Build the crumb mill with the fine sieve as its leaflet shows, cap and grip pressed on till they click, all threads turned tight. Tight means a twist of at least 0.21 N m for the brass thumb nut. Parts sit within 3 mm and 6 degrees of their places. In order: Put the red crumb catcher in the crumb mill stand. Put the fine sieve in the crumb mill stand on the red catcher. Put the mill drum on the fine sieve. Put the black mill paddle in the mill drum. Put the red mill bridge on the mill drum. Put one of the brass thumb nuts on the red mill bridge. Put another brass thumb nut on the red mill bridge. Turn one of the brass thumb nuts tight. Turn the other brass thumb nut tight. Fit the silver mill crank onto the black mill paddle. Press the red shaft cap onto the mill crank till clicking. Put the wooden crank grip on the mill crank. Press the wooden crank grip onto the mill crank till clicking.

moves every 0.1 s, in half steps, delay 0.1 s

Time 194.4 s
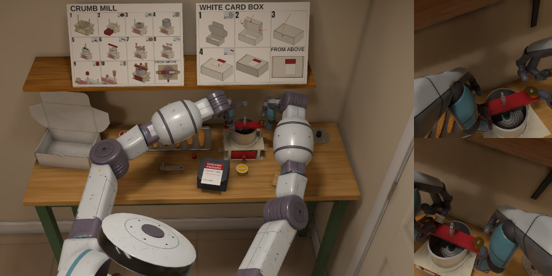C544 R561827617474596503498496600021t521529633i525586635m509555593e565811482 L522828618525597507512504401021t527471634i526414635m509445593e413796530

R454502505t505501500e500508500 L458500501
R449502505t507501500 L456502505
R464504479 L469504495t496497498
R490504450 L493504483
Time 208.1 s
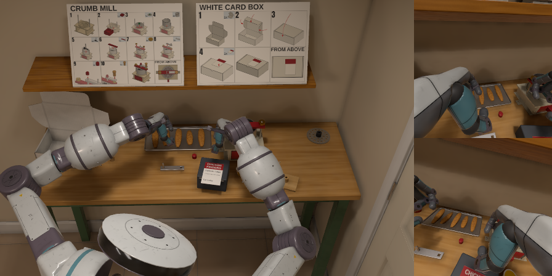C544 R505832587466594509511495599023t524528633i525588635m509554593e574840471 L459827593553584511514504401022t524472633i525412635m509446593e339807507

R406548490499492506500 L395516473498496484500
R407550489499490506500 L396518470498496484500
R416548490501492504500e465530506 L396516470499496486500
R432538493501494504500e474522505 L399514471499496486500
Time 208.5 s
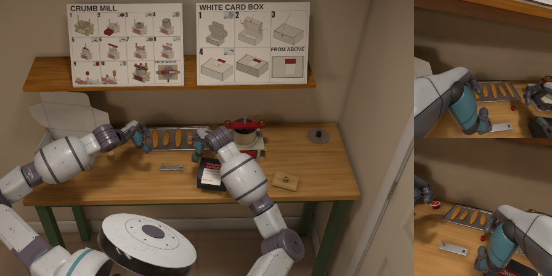C544 R485842585463593506505496600023t524528633i525588635m509554593e566847473 L437830586562578512518502402022t524472633i525412635m509446593e318809489

R454528494500496503500 L405514473499496486500
R478514497 L425514479499498488500
L448508486500500493500
L475504493499500496500
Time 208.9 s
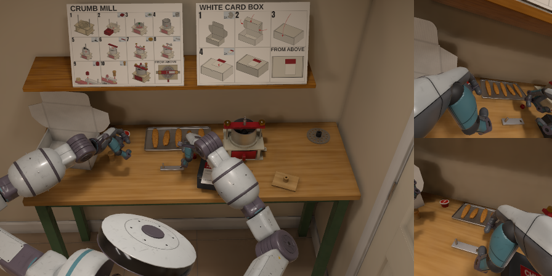C544 R476847583461592505502496600023t524528633i525588635m509554593e561851474 L418833581568571514520500402022t524472633i525412635m509446593e305806469

hold
hold
L500502500
R498500501
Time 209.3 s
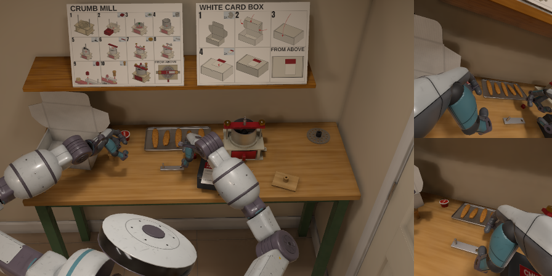C544 R476847584461592505502496600023t524528633i525588635m509554593e561851474 L417833580569571514520500402022t524472633i525412635m509446593e303806466

hold
R500500500
hold
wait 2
R484512499501498502500
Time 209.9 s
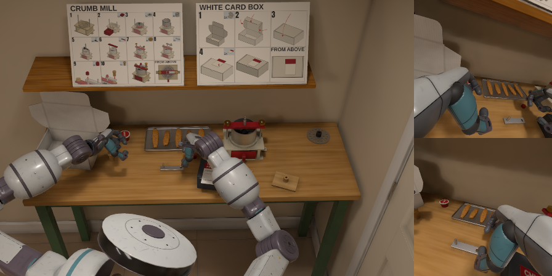C544 R476847584461592505502496600023t524528633i525588635m509554593e561851474 L417833580569571514520500402022t524472633i525412635m509446593e303806466

R466528498500496503500
R450548500500496503500
R444560502500496503500
R456562500
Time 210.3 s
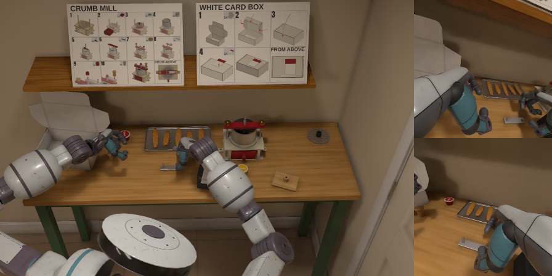C544 R468855584459591504500496600023t524528633i525588635m509554593e558855474 L417833580569571514520500402022t524472633i525412635m509446593e303806466

R474552502
R486538501
R490528500e499510496
R496514501
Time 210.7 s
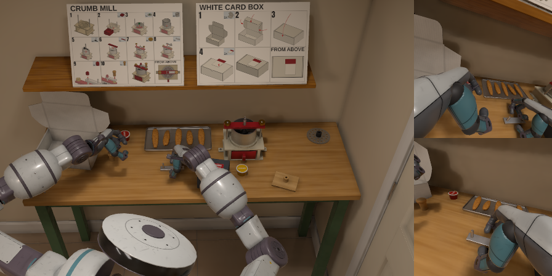C544 R463865584459591503499496600023t524528633i525588635m509554593e553861473 L417833580569571514520500402022t524472633i525412635m509446593e303806466

R500506500
Rt500500501
hold
Rt500501501i500498500
Rt500505501i501495500
R498504501t500505500
Ri501495500
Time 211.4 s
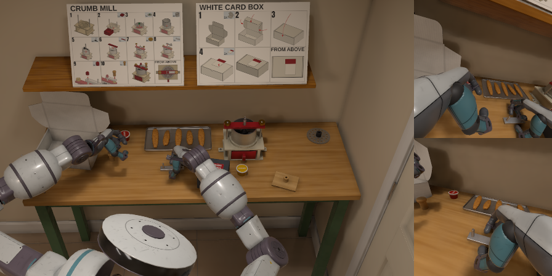C544 R462865584459591503499496600021t525529633i525586635m509554593e553861473 L417833580569571514520500402022t524472633i525412635m509446593e303806466

Ri500495500
R500502500t499502500i500495500
Ri500495500
Rt499503500i500495500
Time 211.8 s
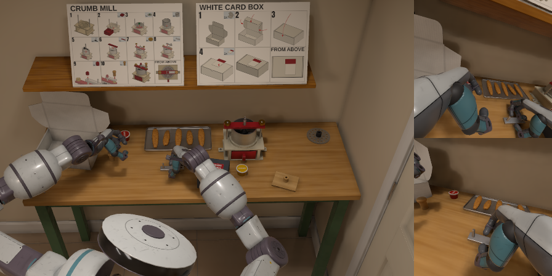C544 R462865584459591503499496600013t525533633i526580635m509554593e553861473 L416833580569571514520500402022t524472633i525412635m509446593e303806466

Rt500504500i501495500
Ri501495500
Rt500499500i500499499
Rt500503499i501496498m500500498
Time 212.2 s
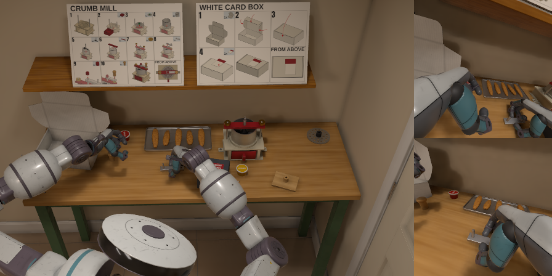C544 R462865584459591503499496600009t525536633i527575636m509554593e553861473 L417833580569571514520500402022t524472633i525412635m509446593e303806466

Rt500507497i501493496m500499496
Rt501511496i502490495
Rm500500496
Rt500508498i501492497m500500496
R501502502t500504499i501495498m500500496
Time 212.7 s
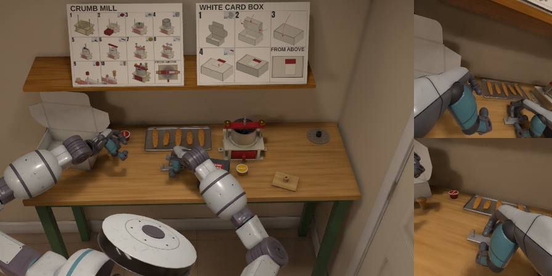C544 R462865584459591503499496600007t525537632i527574635m509554588e553861473 L417833580569571514520500402022t524472633i525412635m509446593e303806466

Rm500500496
Rt500506498i501494497m500500496
R500498500t500508498i501492497m500500496
R500488500t500509497i501491496m500500496
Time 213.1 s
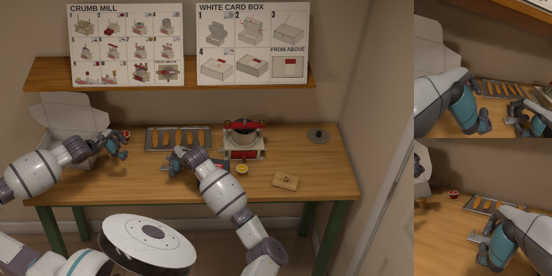C544 R462865584459591503499496600007t525537633i527574635m509554583e553861473 L416833580569571514520500402022t524472633i525412635m509446593e303806466

R500474500500498500500t500507497i501492496m500501497
R500458497500492500500t501504498i501495497
R499450496500484500500m500502498
R501456494500474500500t501506498i501494497
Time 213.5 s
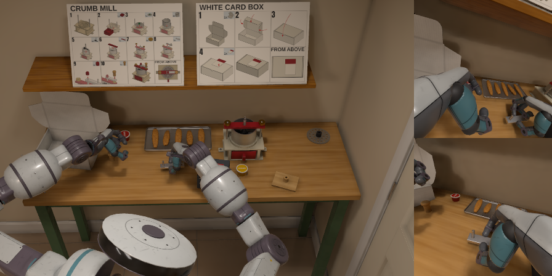C544 R462859583459591502495496600007t524537633i527574636m509555580e553858474 L417833580569571514520500402022t524472633i525412635m509446593e303806466

R501468494500466500500t500507498i501493497
R501478494500462500500t501508497i502492496
R498482494500462500500t501509497i502491496
R497486492498462501500t501510496i502489495
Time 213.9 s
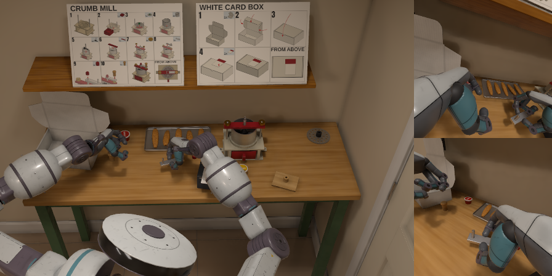C544 R462852582461592492470496595008t524537633i527574636m509556578e554853477 L417833580569571514520500402022t524472633i525412635m509446593e303806466

R497488492498462501500t501511496
R498490494498462501500t502512495i502488494
R496492495498462501500
R495492494500462500500
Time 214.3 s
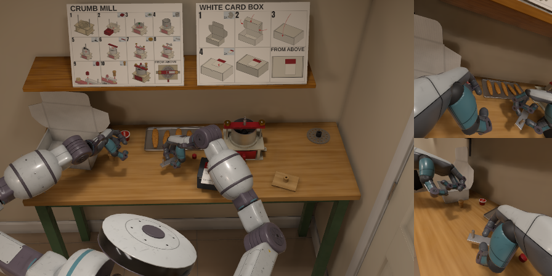C544 R462850580465591480444496583007t524537633i527574636m509556578e551848480 L417833580569571514520500402022t524472633i525412635m509446593e303806466

R494494495500462500500
R494496495498464501500e471468521
R494498495498464501500
R494498495500462500500
